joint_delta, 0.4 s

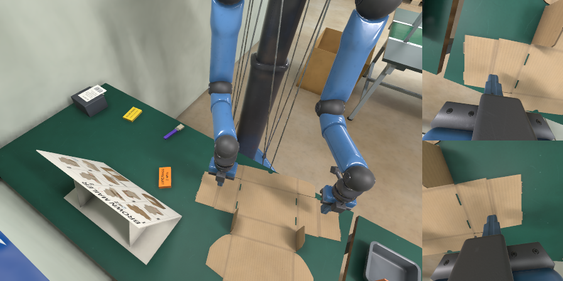R joints -8 -1 102 0 -101 17, 426 -164 62, 0 0 -100, -15 -99 0, 0. L joints 1 8 92 0 -100 -10, 485 224 63, 0 0 -100, -15 -99 0, 0. Torso joints 759. Base. Camera 859 -193 841, -63 -3 -78, -11 99 5

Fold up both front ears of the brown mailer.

R475375576500547524501 L543380593498525457501 B500500500
